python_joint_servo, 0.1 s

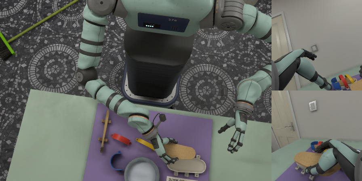R joints 58 20 -47 88 43 -45 93, 563 122 111, 0 82 -57, 99 7 11, 53, tips 13 5 105, 18 69 105, 3 73 106. L joints 8 77 -8 133 2 -39 116, 506 280 221, 71 -41 -57, -68 -19 -71, 81, tips 13 10 103, 18 -89 104, 3 -89 105. Torso joints 225. Base. Camera 642 -23 1170, -27 -4 -96, -15 99 0
right.servo_j([1.004, 0.355, -0.829, 1.545, 0.756, -0.779, 1.631])
right.gripper.move(0.053)
right.move_thumb(0.013, 0.005, 0.105)
right.move_index(0.018, 0.069, 0.105)
right.move_middle(0.003, 0.073, 0.106)
left.servo_j([0.140, 1.339, -0.136, 2.324, 0.042, -0.683, 2.027])
left.gripper.move(0.081)
left.move_thumb(0.013, 0.010, 0.103)
left.move_index(0.018, -0.089, 0.104)
left.move_middle(0.003, -0.089, 0.105)
torso.move(0.225)
base.move(0.000, 0.000, 0.000)

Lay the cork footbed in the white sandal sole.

right.servo_j([1.084, 0.221, -0.857, 1.294, 0.732, -0.664, 1.560])
right.gripper.move(0.038)
right.move_thumb(0.013, 0.008, 0.105)
right.move_index(0.018, 0.068, 0.105)
right.move_middle(0.004, 0.069, 0.105)
